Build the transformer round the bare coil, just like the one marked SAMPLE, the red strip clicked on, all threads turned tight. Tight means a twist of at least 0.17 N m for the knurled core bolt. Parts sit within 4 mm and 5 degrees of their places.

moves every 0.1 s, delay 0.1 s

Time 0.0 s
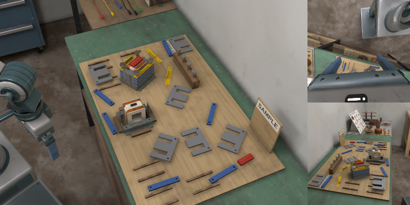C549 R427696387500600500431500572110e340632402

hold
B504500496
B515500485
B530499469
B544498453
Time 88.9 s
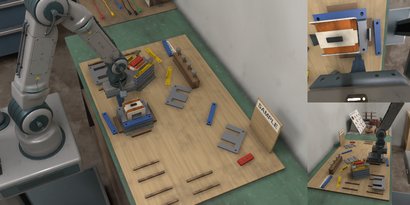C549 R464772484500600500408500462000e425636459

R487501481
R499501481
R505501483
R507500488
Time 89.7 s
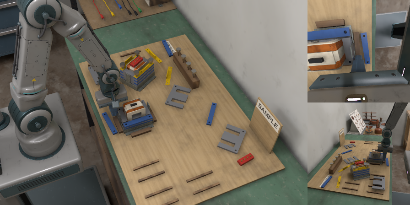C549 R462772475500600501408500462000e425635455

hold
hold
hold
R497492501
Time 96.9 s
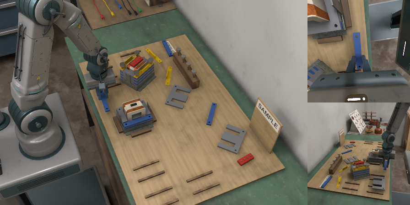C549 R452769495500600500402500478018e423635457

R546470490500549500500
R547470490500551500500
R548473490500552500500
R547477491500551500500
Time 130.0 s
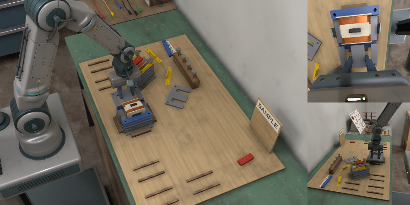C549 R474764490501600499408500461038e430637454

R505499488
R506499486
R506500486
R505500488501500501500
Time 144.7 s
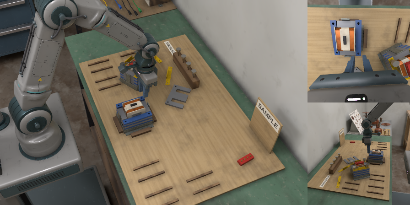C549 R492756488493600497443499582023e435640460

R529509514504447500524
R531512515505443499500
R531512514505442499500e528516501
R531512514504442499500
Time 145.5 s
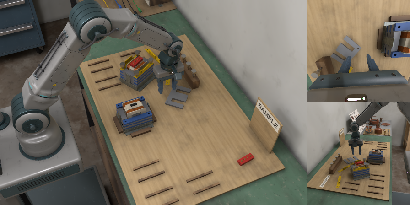C549 R516764499497600499419497441047e459654459

R526510512502452498500
R518507509501464498500
R510504506501479498500
R504501503501491499500
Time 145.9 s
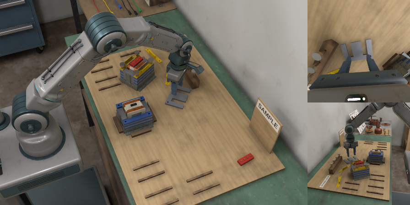C549 R524768503499600500460500408047e466661457

R502500500
hold
hold
R499508500500500500500
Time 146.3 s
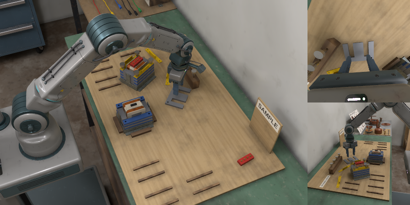C549 R525768503500600500462500408047e467661457

R498516500500499500500
R498522500
R499521500
R500517500
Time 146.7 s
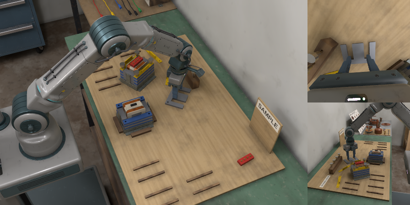C549 R524775503500600500463500407047e469664458

R500513500
R500507500
R500504500
R500502500
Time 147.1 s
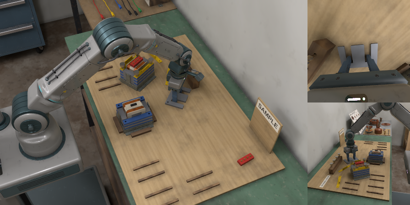C549 R524779503500600500463500407047e471666459

hold
hold
R500500500500500500460
R500500500500500500460
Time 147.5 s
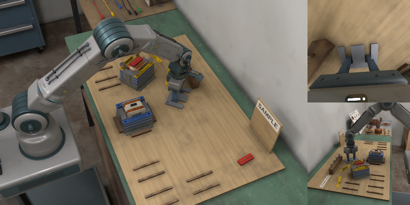C549 R524779503500600500463500407037e471666459

R500500500500500500463
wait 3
R500491500
R500481500
R499467498500504500500
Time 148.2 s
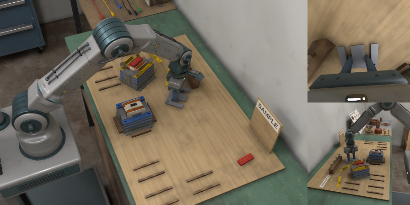C549 R524776503500600500463500407038e470665458

R496459494500511500500
R492463487500525500500
R488474481500539500500
R485483478500549500500
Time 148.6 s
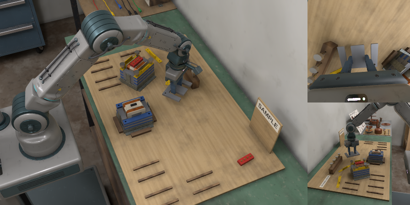C549 R522763499500600500435500424038e461655456

R484485476500553501500
R483486476500554501500
R484486475499554501500
R484487475499554501500
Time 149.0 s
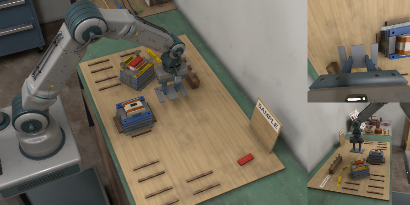C549 R515758489500600500401500489038e451648455

R484487475500553500500
R483490475500553500500
R483492476500554501500
R483496476500554501500
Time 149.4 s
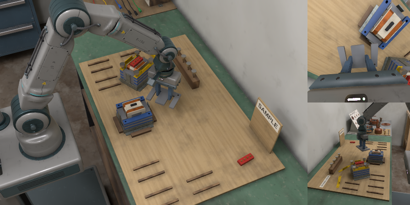C549 R508754479500600500420500560038e442642455

R484498475500554501500
R483499475500554501500
R483499476500554501500
R483499476499554500500
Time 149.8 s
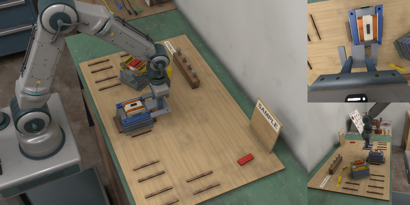C549 R502754469500600500483500599038e435639454

R484499475499554500500
R484499475500554500500
R484499475500553501500
R484500477500552501500
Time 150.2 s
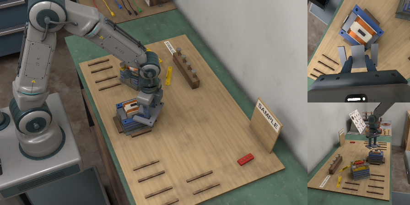C549 R495754459500600500556500583038e429636452

R484502479500549500500
R488504483500538500500
R492505488500524500500e498500503
R497504494500512500500
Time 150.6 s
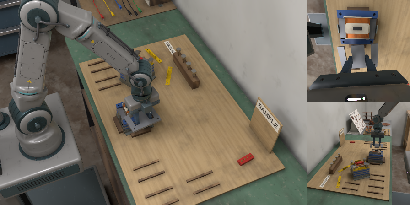C549 R490755452500600500591500542038e427635452

hold
hold
hold
hold
R499505503502500501500
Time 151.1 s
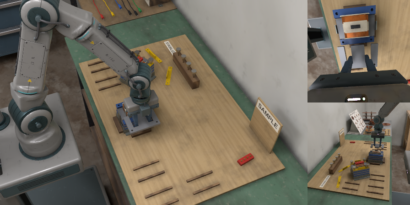C549 R490756452500600500592500539038e427635452

R498511505503500502500
R498514505
R499512503
R498509502
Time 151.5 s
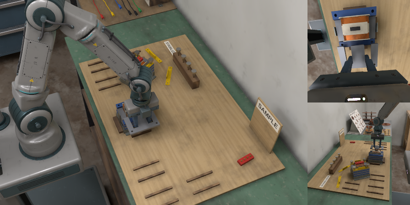C549 R490761453498600502592500539038e431637454

R499506502
R499503503
R498501504
R497500506
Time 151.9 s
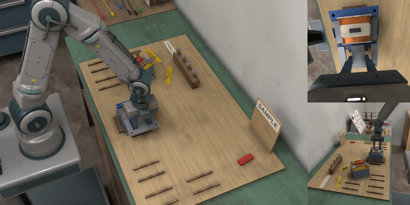C549 R489763455498600502592501539038e432638455

R496499508
R495499511499500499500
R495499514
R494499514499500499500
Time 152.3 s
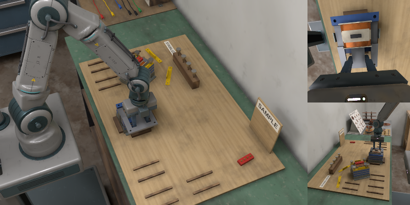C549 R487763458499600502592501539038e430637456

R495500512499500499500
R496500509499500499500
R498500506
R499500502500500499500
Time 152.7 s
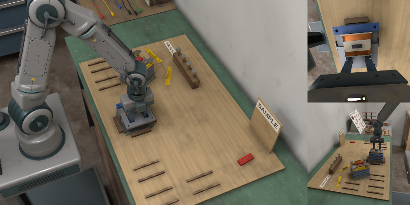C549 R486763463499600500592501539038e429637458

hold
hold
R500500500500500500510
R500500500500500500508
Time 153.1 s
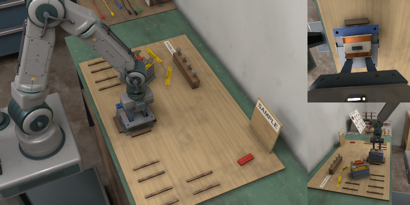C549 R485763463500600500592501539038e429637458

hold
hold
R500499500
R500492499
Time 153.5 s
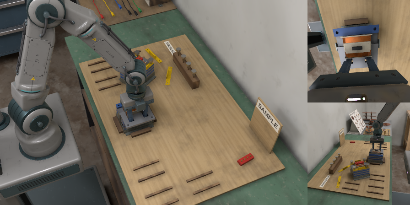C549 R485763463500600500592501539046e428637458

R502486497
R507486486
R511493474
R512499471
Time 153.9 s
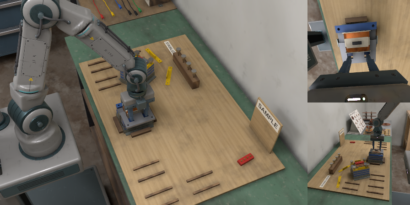C549 R488758458500600500592500539046e427636455

R510503477
R505510487
R502515495
R500514500
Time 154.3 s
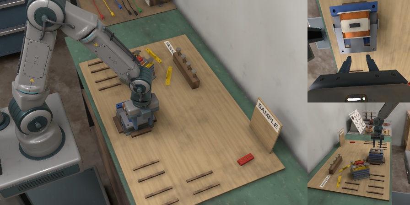C549 R490762451499600500592501539046e431638454

R498510504
R496505508
R495502513
R494500515
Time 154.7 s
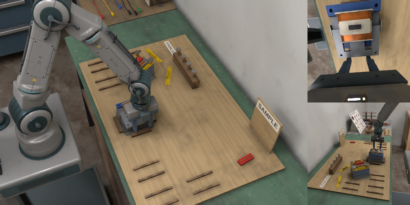C549 R489765454500600500592501539046e433638456

R494499515
R495499512
R496500508
R497500505
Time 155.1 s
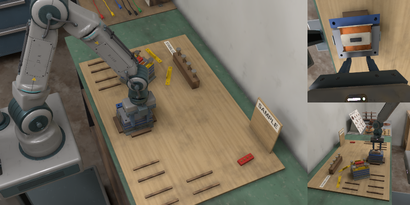C549 R487764459500600499592500539046e431638457

hold
hold
R500501496
R499501490500500500460
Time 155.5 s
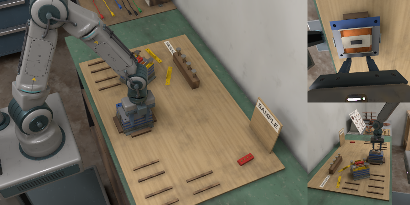C549 R487764459500600499592501539046e431638457

R489502484500500500460
R477503482500500499462
R467504483
R465503486
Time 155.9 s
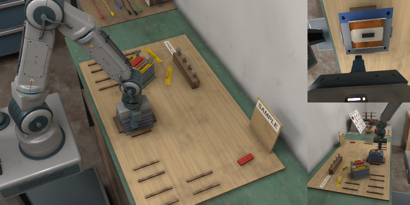C549 R479766452501600500592500539000e427636453

R470502494
R477502503
R486502512500500501500
R491501516
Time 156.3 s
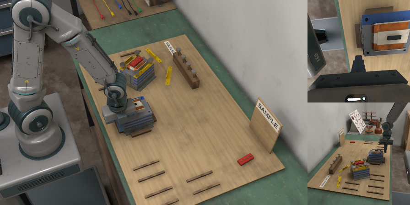C549 R469767453500600500592500539000e421634451

R497500514
R501500509
R503500504
R504500502
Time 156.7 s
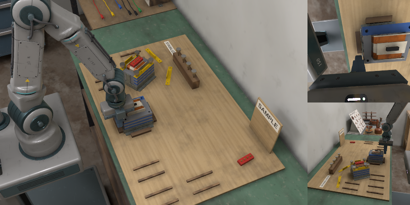C549 R469767457500600499592500539000e421634452

hold
R502500501
hold
hold
R498490499
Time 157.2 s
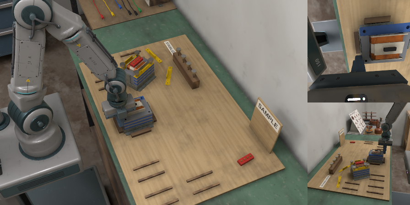C549 R470767457500600500592500539000e422634452

R496480500
R497468504
R502464513500499500500
R510470533500498500500
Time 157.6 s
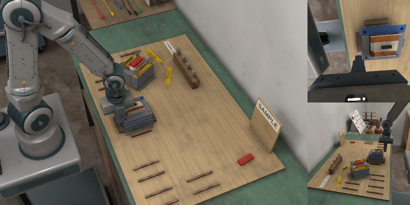C549 R469757458500600500592500539000e411631444

R515481551500497500518
R518491564500497501500
R519495567500497501500
R519497567501496500500
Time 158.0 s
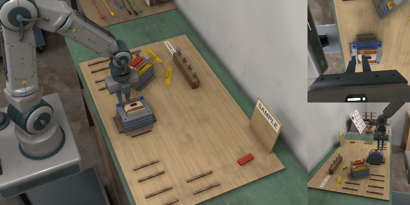C549 R475750479500600499591500542018e416633454

R519498568501496500500
R519498568501496500500
R519498568500497500500
R519498568500496500500
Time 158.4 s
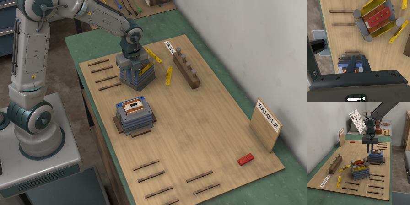C549 R482749507500600499588501547018e424639470

R519498568501496500500
R519500568501496500500
R519503567501497499500
R519511564501497499500
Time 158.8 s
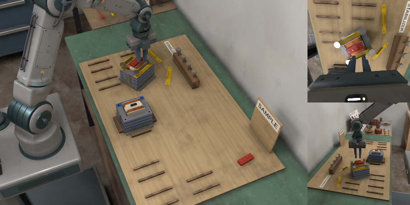C549 R490748534499600499585501552018e431650486

R518520560501497500500
R517532555501497500500
R515539549
R511535536501498499500
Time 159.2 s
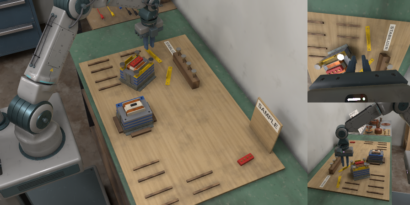C549 R496758558500600499583501555018e440668502

R507525523
R504512510
R502504503
R501500500500500500500
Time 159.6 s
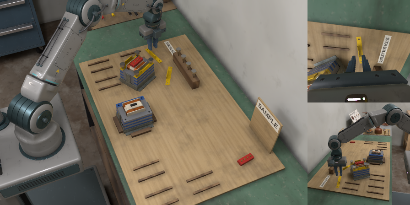C549 R499767567500600500582500557018e443675507

hold
hold
hold
R498508500500498500500
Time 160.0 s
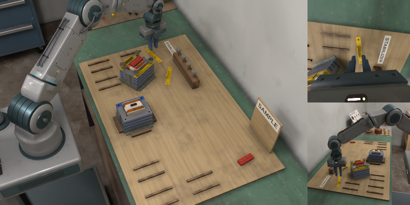C549 R499767566500600500582500557018e443675507

R496516501500497500500
R497522501
R499520501500499500500
R500517500
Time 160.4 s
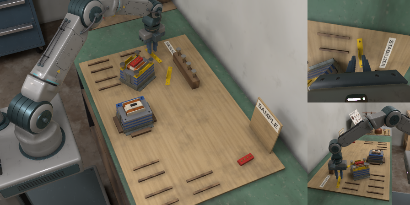C549 R498774567500600499581500559018e443678508

R500512500
R500508499
R500504500
hold
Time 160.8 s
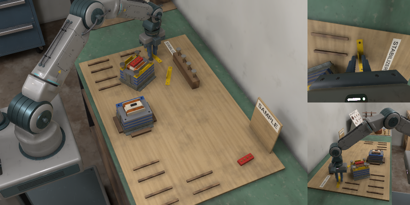C549 R498778567500600500581500559018e444680509

R500500500
R500500500500500500482
hold
hold
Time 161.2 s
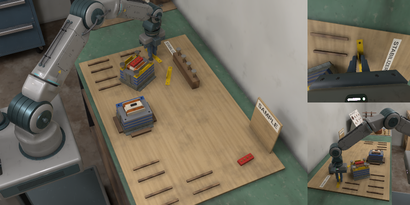C549 R498778567500600500581500559002e444680509

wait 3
R500489499
R499478496500499500500
R498464483500494500500
R496457469500489500500
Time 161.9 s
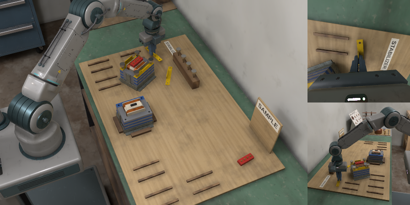C549 R497773566500600500580500560002e442675506

R496450457500484500500
R494451451500482500500
R494458445500480500500
R493467440500478500500
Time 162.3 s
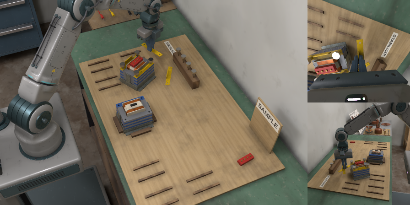C549 R496754549500600500565499576002e437655490

R493480434499476500500
R492492431499475500500
R492500429499474500500
R491502429499474500500
